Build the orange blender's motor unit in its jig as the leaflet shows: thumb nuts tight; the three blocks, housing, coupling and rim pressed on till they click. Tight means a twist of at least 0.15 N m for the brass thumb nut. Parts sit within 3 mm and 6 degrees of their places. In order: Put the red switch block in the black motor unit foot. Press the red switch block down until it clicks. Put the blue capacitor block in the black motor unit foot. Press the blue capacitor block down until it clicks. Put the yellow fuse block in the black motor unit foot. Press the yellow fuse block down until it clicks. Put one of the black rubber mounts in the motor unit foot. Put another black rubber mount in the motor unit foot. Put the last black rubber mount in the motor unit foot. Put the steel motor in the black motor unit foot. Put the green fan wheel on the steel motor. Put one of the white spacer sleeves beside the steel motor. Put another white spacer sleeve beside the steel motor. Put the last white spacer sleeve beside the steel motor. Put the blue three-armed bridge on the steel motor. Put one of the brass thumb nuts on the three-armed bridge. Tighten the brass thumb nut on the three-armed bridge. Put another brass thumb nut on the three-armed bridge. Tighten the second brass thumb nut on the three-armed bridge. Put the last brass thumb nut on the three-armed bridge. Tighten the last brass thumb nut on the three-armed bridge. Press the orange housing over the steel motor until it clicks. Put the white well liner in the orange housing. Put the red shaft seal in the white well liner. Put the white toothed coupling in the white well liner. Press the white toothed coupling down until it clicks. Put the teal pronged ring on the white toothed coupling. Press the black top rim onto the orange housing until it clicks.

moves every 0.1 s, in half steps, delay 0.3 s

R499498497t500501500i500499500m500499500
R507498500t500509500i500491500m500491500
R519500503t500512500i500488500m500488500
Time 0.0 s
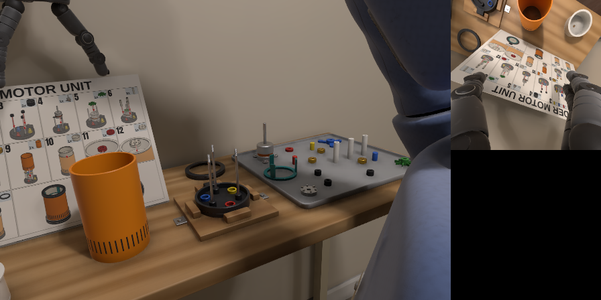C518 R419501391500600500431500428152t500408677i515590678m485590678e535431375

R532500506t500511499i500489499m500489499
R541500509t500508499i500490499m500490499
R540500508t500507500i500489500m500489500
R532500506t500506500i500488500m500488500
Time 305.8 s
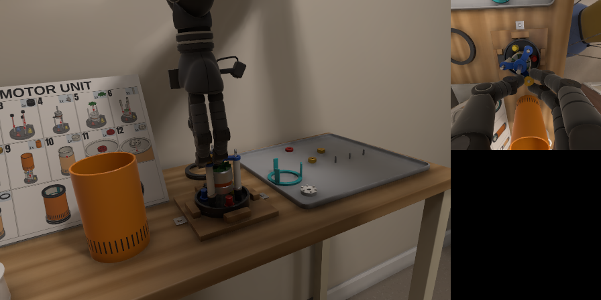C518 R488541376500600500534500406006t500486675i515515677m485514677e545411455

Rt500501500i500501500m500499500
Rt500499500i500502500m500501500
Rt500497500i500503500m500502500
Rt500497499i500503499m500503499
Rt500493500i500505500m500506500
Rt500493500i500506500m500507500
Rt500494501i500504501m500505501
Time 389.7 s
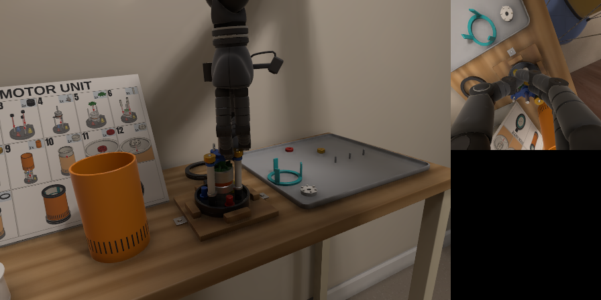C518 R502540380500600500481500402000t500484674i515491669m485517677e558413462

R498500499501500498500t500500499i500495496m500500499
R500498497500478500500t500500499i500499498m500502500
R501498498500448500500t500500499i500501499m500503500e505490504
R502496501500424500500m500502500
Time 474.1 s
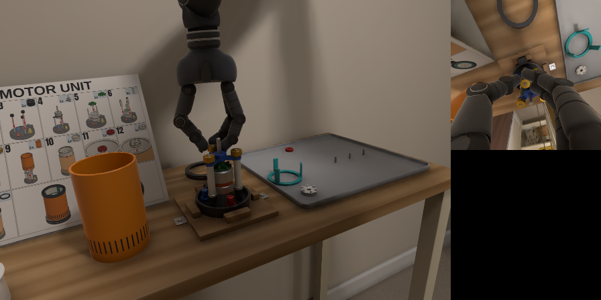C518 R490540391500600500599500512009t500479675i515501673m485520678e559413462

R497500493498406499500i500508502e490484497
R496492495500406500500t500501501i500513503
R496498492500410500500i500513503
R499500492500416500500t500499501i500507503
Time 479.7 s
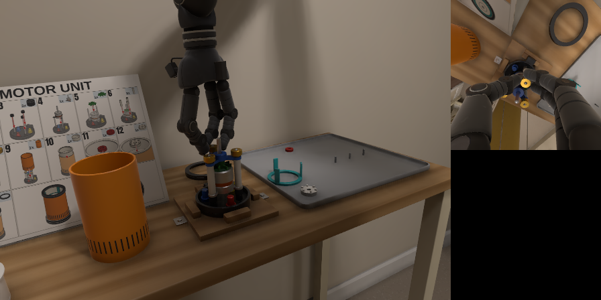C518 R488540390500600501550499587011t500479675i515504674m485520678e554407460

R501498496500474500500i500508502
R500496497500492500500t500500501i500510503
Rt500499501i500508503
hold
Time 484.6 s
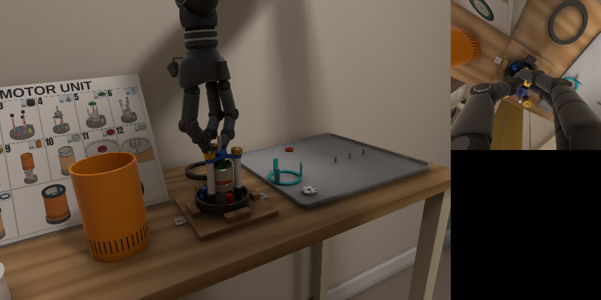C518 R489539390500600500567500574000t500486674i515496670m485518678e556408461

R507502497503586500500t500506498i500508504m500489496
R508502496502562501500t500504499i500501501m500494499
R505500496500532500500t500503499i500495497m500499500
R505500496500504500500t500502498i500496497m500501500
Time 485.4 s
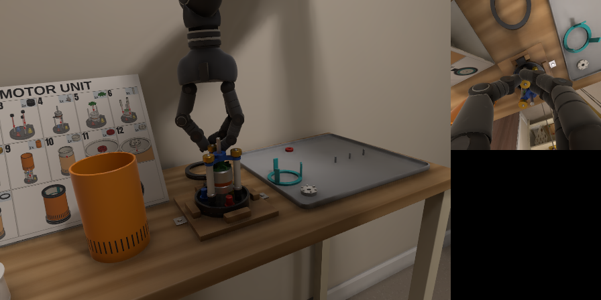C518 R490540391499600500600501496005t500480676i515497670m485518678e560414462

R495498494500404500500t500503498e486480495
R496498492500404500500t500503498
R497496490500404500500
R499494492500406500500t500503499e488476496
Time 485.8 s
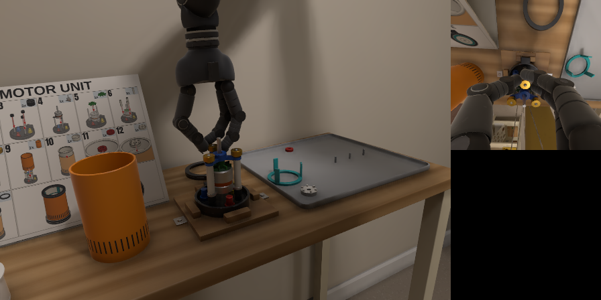C518 R489540391500600500586500551006t500481675i515499670m485521678e558411461

R500498490498410499500
R499498492498420499500t500503499
R501502496500448500500t500504499
R500498497500476500500
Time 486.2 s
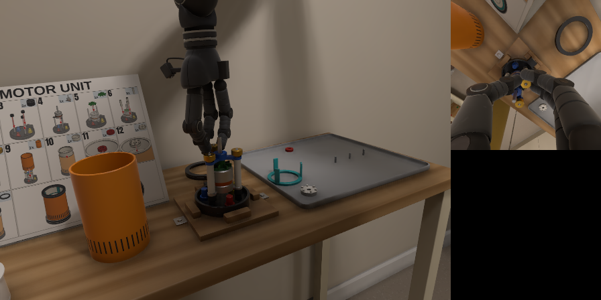C518 R488539389500600500531500595005t500481674i515499670m485520678e554406460

R501498498
hold
hold
R501500498502510501500t500499500i500507502m500503500
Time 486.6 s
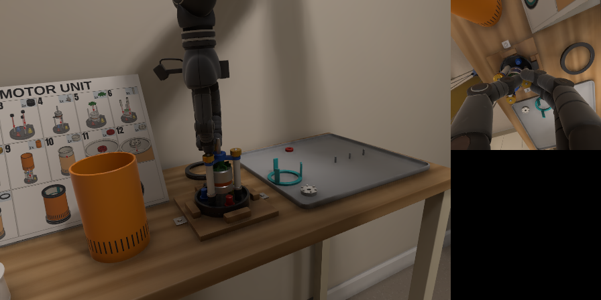C518 R488539389500600500499500600005t500482674i515499670m485520678e553404459

R502500497502520501500t500495501i500517505m500504499
R505500496500532500500t500493502i500520506m500504500
R505502496500540500500t500492502i500516505m500502500
R505502494501544498500t500492502i500510503
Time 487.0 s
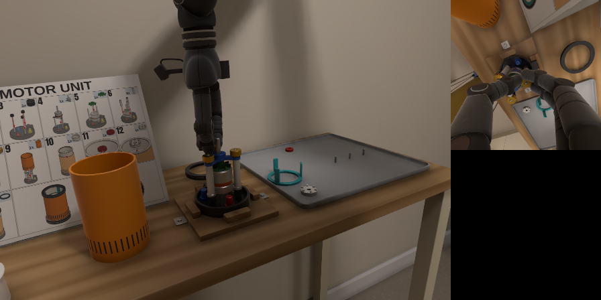C518 R488540389500600500504500600008t500481674i515502671m485521678e553404459

R506502492501542498500t500493502i500506502e500508500
R503500492500532500500t500494502
R502498494502522501500
R502500497502512501500t500502500
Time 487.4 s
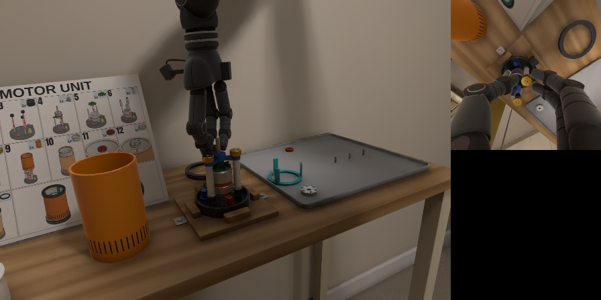C518 R489540389500600500534500594026t500474676i515521677m485524678e554407460

R500498497t500505499
Ri500501500
hold
hold
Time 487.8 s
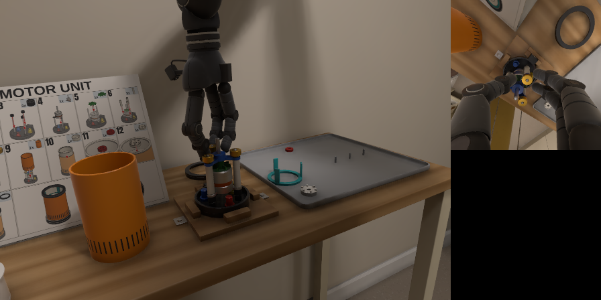C518 R490541388500600500547500588030t500471677i515523678m485524678e554408460

R496496495
R495496494t500504500i500496500m500496500
Rt500505500m500495500
Ri500495500
Rt500505500i500495500m500495500
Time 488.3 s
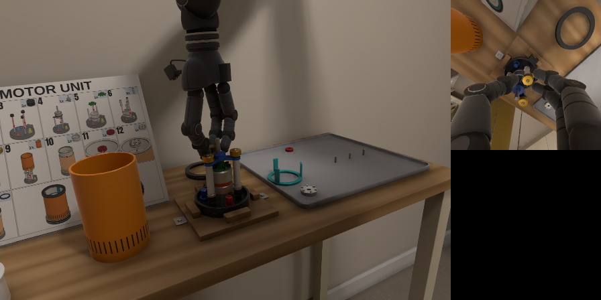C518 R489540388499600500547500588027t500475676i515524678m485523678e554407460

Rt500505500i500495500m500495500
Rt500505500i500499500m500495500
Rt500505500i500501500m500501500
Rt500501500i500498500m500499500
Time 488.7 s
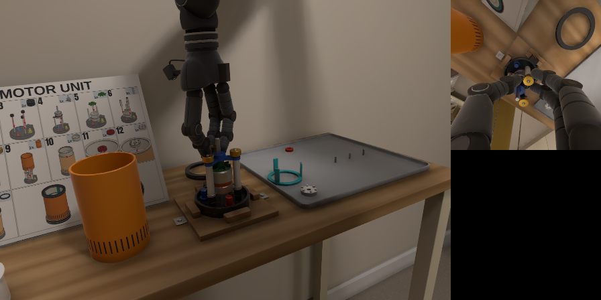C518 R489540388500600500547500588015t500481676i515518678m485518678e554407460

Rt500510495i500489496m500491496
Rt500520490i500481492m500481492
R500498497500502500500t500523488i500479491m500479491
R500496497500512500500t500518492i500484494m500485494
R500496497500524500500t500519491i500483494m500485494
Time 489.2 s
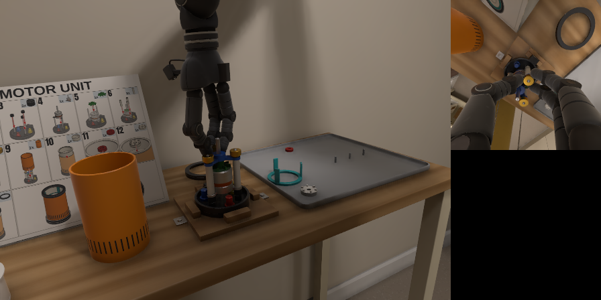C518 R489540388500600500547500588010t500485676i515517678m485517678e554407460

R498496496500528500500t500522489i500481492m500484493
R498496496500526500500t500523488i500480492m500483493
R500496497500516500500t500520490i500483493m500485494
Rt500522488i500481491m500482492
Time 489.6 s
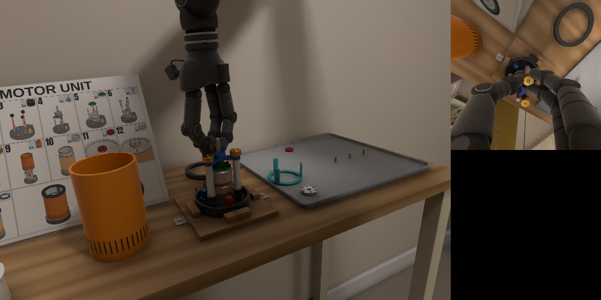C518 R489540388500600500555500583006t500486676i515515677m485513677e554408460

R501498496501502498500t500525486i500479490m500480490
hold
R501496496m500480491
hold
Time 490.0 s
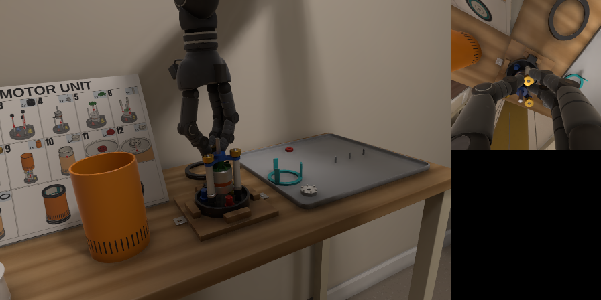C518 R489540388500600500565500576005t500486675i515514677m485514677e554409460

Rt500522488i500481492m500482492
Rt500510496i500491497m500492497
Rt500499500i500501500m500501500
Rt500498500i500502500m500502500
Rt500498500i500503500m500502500
Rt500497500i500503500m500503500
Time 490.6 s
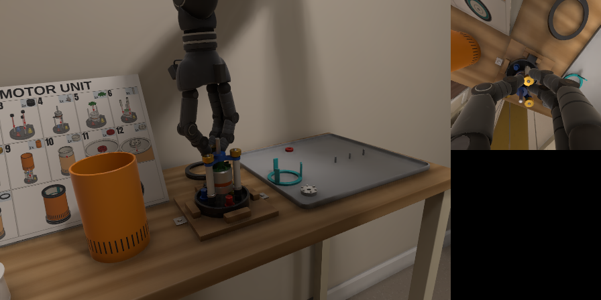C518 R489540388500600500565499576005t500486675i515514678m485514677e554409460

Rt500493500i500507500m500507500
Rt500493501i500507500m500508500
R500498497t500494501i500506500
Ri500502500m500502501
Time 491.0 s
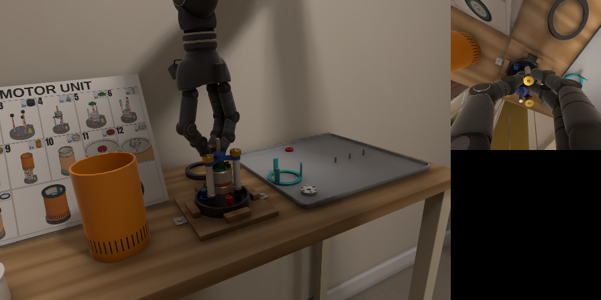C518 R489540388500600500566500575013t500483676i515519678m485518678e554409460

hold
Ri500499500m500499500
hold
Ri500499500
hold
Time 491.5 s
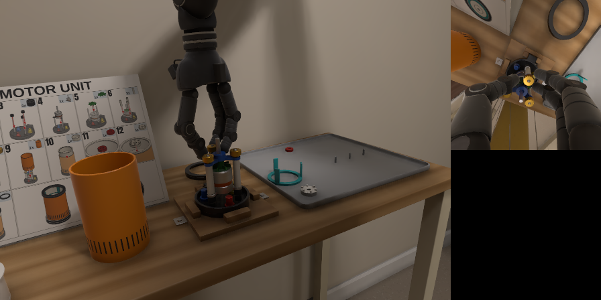C518 R489540388500600500566500575026t500476677i515524678m485523678e554409460

hold
R502498497500474500500
R502498497500454500500t500504500i500496500m500496500
R501498496500468500500t500505500i500495500e502490501
Rt500505500i500495500m500496500
R500498497500498500500t500505500i500495500m500495500
Rt500505500i500495500
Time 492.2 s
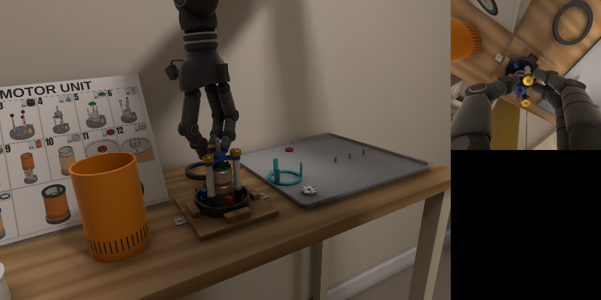C518 R489540388500600500555500583025t500476677i515524678m485523678e554408459

Rt500505500i500501500m500495500
Rt500505500i500501500m500499500
Rt500510496i500491497m500493497
Rt500518491i500483494m500486494
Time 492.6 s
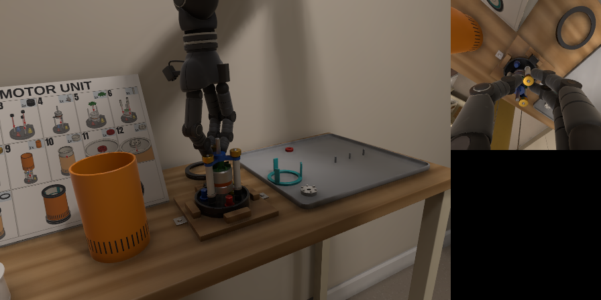C518 R489541388501600500547500588013t500483677i515518678m485517678e553407459

Rt500519490i500481493m500484493
R500496497500502500500t500519490i500482493m500484494
R500496497502512501500
R498496499502524501500m500486495
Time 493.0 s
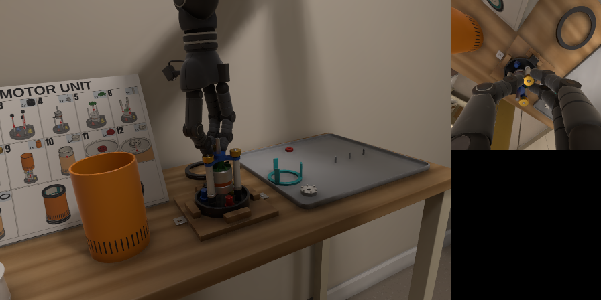C518 R489541388500600500547500588007t500486676i515517678m485515677e553408459

R498496499500528500500t500522489i500480492m500486494
R498496499500528500500t500520490i500482493
R500496497500518500500i500483493m500487494
Rm500486494
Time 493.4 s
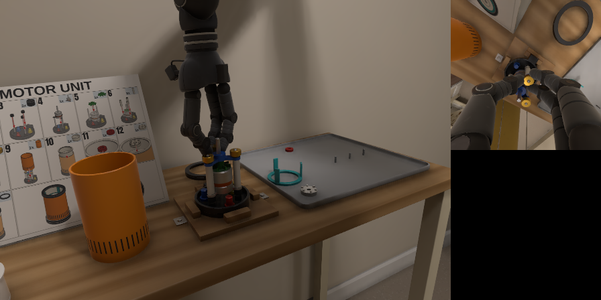C518 R489541388500600500558500582006t500486676i515516678m485513677e553408459

Rt500523488i500481492m500483493
Rt500525486i500479490m500481491
Rt500527485i500478490m500480491
hold
Rt500526486
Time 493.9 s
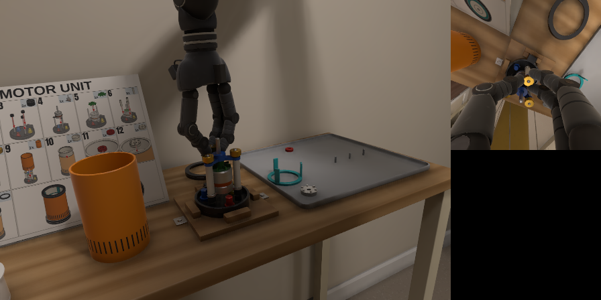C518 R489541388500600500566500575005t500487676i515515678m485514677e554409460

hold
hold
R502494497
hold
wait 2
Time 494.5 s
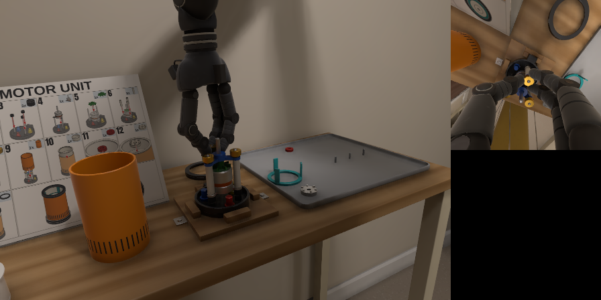C518 R489541388500600500566500575005t500487676i515515678m485513677e554409460

Rt500514494i500489496m500490496
Rt500499500i500499500m500499500
Rt500499500i500501500m500501500
Rt500498500i500503500m500503500
Rt500498499i500504499m500504499
Rt500492500i500507500m500508500
Rt500491500i500507500m500509501
Rt500493501i500506500m500505501
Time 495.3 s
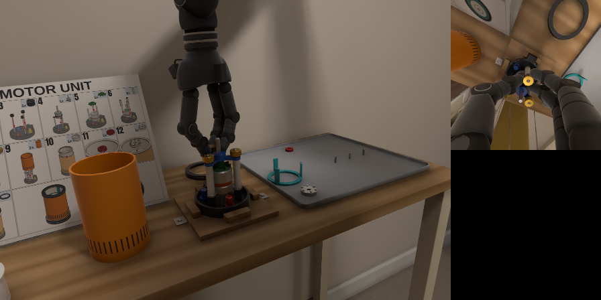C518 R489540388500600500566500575011t500483676i515518678m485516678e554409460

Ri500501500
hold
R500498497500486500500
R501498496500462500500
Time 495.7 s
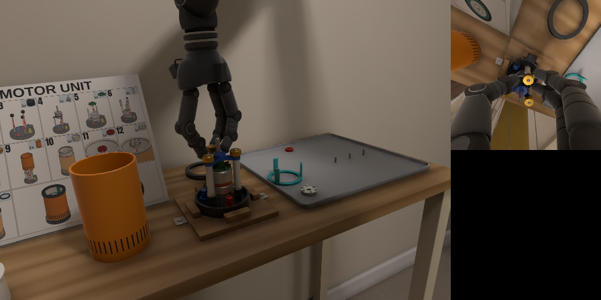C518 R489540388500600500566500575027t500475677i515525678m485524678e554409460

R502496497500460500500t500506500i500495500m500495500
R501496496500480500500
Rt500506500i500495500m500495500
R500498497t500506500i500495500m500495500
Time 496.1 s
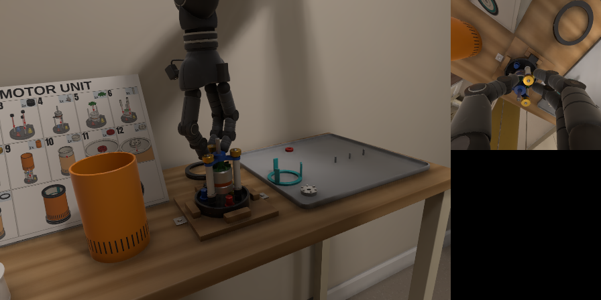C518 R489540388500600500551500586027t500475677i515524678m485524678e554409460

Rt500506500i500499500m500495500
Rt500506500i500501500m500495500
Rt500501500i500499500m500499500
Rt500511495i500489497m500492497
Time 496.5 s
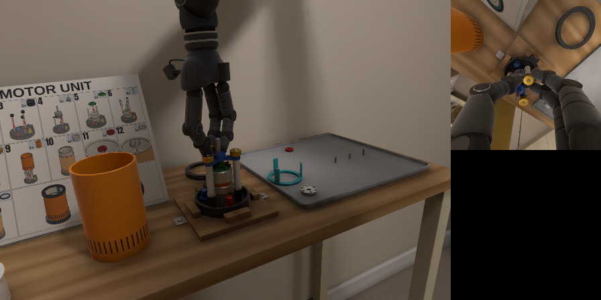C518 R489540388500600500547500588013t500483677i515519678m485517678e554408460

Rt500519490i500482493m500485493
Rt500520490i500482493m500484493
R500496497500506500500t500521490i500482493m500485494
R498496499502518501500t500522489i500480492
R498496499502526501500t500524488i500479491m500487494
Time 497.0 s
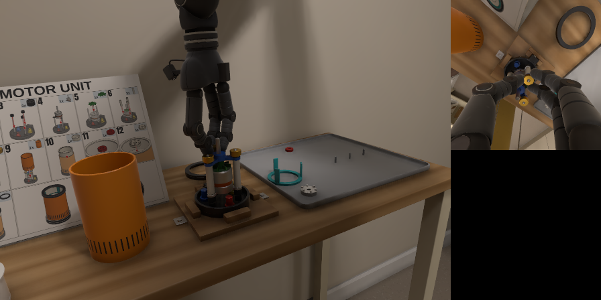C518 R489540387500600500547500588006t500486676i515517678m485513677e554408460

R498496499500530500500t500526486i500477490m500484493
R498496499500524500500t500528485i500477490m500483492
Rm500482492
hold
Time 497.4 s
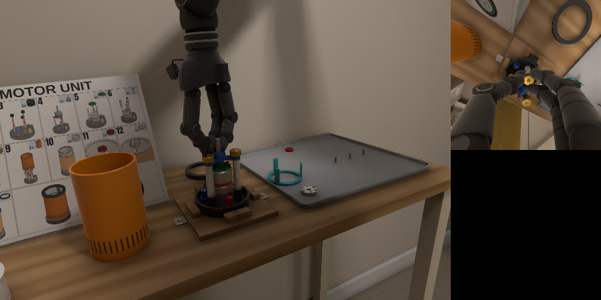C518 R489540388500600500560500580005t500487676i515516678m485512677e554409460

hold
Rt500514493i500489495m500491496
Rt500499500i500499500m500499500
Rt500499500i500501500m500501500
Rt500498500i500502500m500502500
Rt500497500i500504500m500503500
Rt500492500i500508500m500508500
Rt500491500i500508500m500510501
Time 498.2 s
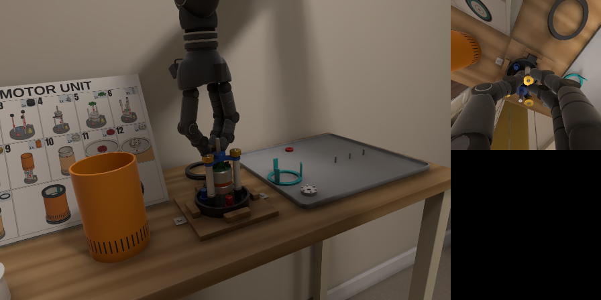C518 R489540388500600500566500576008t500485676i515516678m485513677e555410460

Rt500494500m500510501
Ri500501500m500505501
Ri500498500m500501500
Rm500499500
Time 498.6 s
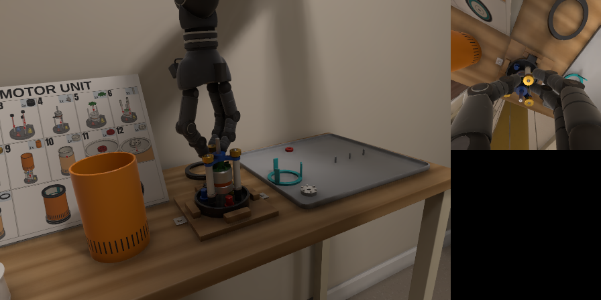C518 R489540388500600500566500575022t500477677i515524678m485520677e555410460

hold
Rm500499500
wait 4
R500500497
hold
hold
hold
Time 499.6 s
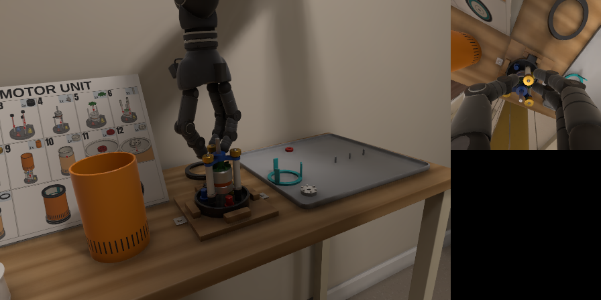C518 R489540388500600500566500575026t500475677i515524678m485524678e555410460

R501498496500484500500
R502498497500468500500e497488500
R502496497500462500500
R501496496500464500500
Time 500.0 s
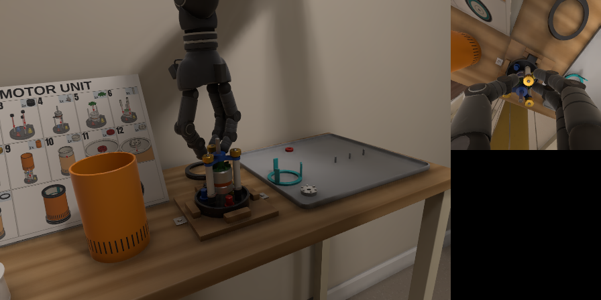C518 R489540388500600500564500577026t500475677i515524678m485524678e555410460

R500496497500478500500
R500498497t500504500i500496500m500496500
Rt500505500i500495500m500495500
Rt500505500i500495500m500495500
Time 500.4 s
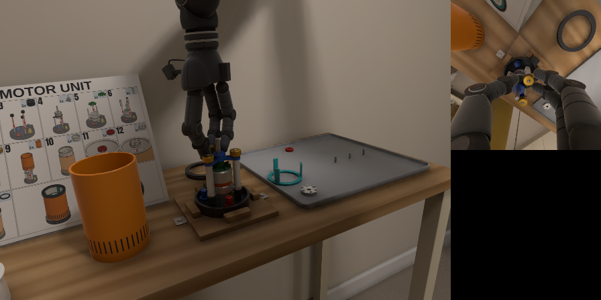C518 R489540387500600500542500591026t500475677i515524678m485524678e554407460

Rt500505500i500495500m500495500
Rt500505500i500495500m500495500
Rt500505500i500499500m500495500
Rt500505500m500500499
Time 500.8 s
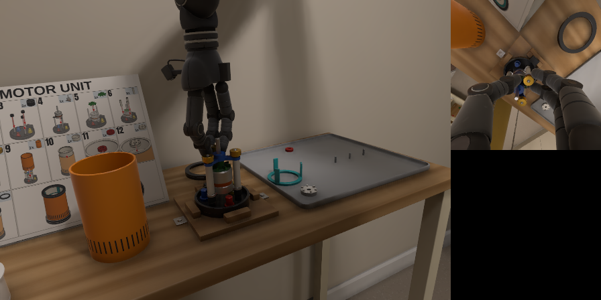C518 R489540388500600500541500591017t500480677i515519678m485519678e554407460

Rt500505498i500494498m500495498
Rt500516492i500484494m500486494
Rt500525486i500476490m500477491
Rt500528484i500475488m500476489
Rm500476489
Ri500476489
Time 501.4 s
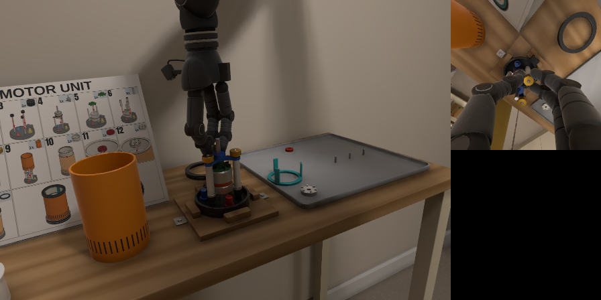C518 R489540388500600500541500591008t500486676i515516678m485516678e554407460

hold
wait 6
R500494497500516500500
R500494497500532500500
R500496497500536500500
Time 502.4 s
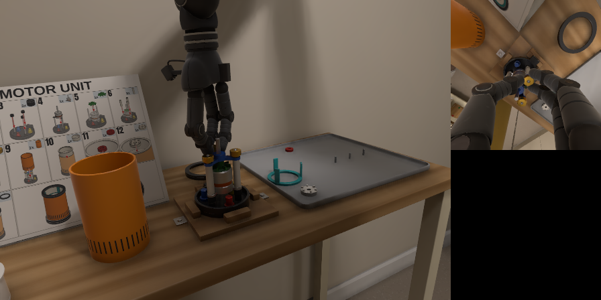C518 R489540388500600500541500591006t500486675i515515678m485514677e553407459

R500496497500534500500
R500496497500520500500m500479491
hold
hold
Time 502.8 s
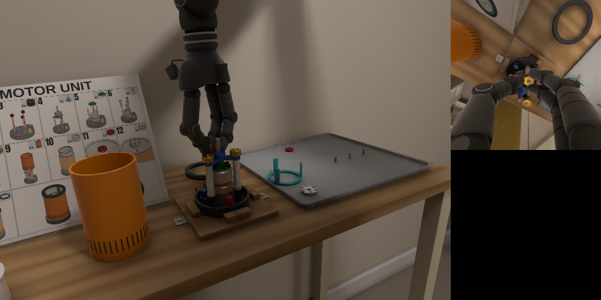C518 R489540388500600500560500580005t500487675i515515677m485513677e554409460

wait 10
Rt500523488i500481492m500481492
Rt500510496i500492497m500492497
Rt500499500i500501500m500501500
Rt500498500i500502500m500502500
Rt500497500i500503500m500502500
Rt500497500i500503500m500503500
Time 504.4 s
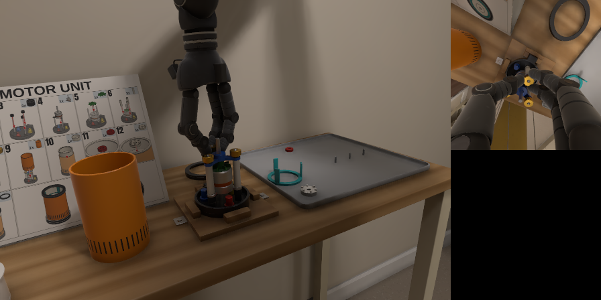C518 R489540388500600500564500577006t500486676i515515678m485514678e554410460

Rt500492500i500507500m500508500
Ri500508500m500510500
Rt500494501i500508500
Ri500502500m500503500
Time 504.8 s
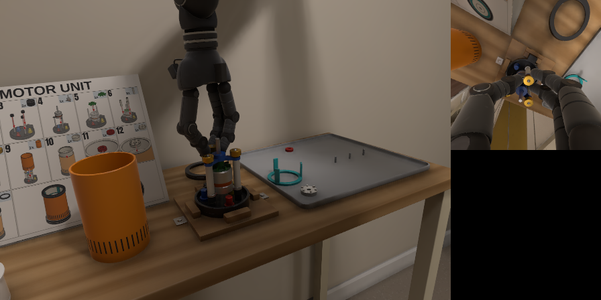C518 R489540388500600500564500577013t500482676i515519678m485517678e555410460

Rm500499500
Rt500499500i500498500
hold
hold
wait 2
